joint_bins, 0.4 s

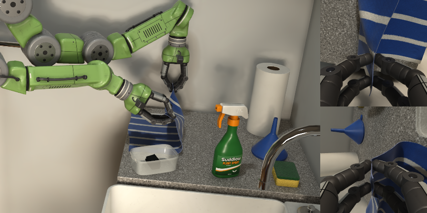R joints -71 52 10 27 147 37 10, 394 560 112, 47 72 -51, -15 -50 -85, 0, tips 18 -8 148, 18 5 147, -18 4 148, -18 -10 147. L joints 74 32 41 43 113 156 93, 231 732 119, 0 -1 -100, -58 -82 0, 0, tips 18 6 148, 18 -9 147, -18 -10 147, -18 3 148. Torso joints 717. Camera 1411 -478 772, -65 64 -40, 67 74 9

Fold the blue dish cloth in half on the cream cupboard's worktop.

127 122 140 117 151 165 95 0 128 128 128 128 128 128 128 128 128 128 128 128 136 92 124 164 139 115 131 0 128 138 135 128 114 139 128 115 139 128 141 140 128
